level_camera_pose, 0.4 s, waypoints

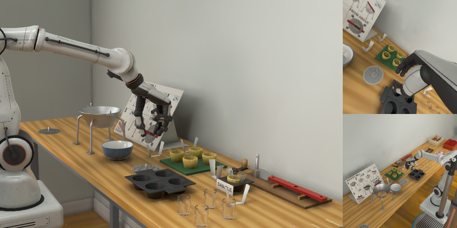R -66 396 1623, 0 100 -2, 84 1 54, 37, tips 22 36 177, 34 94 178, 9 94 178, -14 57 94, -30 55 85. Base. Camera 576, 0 20 98, 100 -2 0
R483599656500600498584501554037t500500500i500500500m500500500r500500500l500500500 B500500500

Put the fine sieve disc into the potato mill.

R479623677500600500584500554034t500502500r500500501
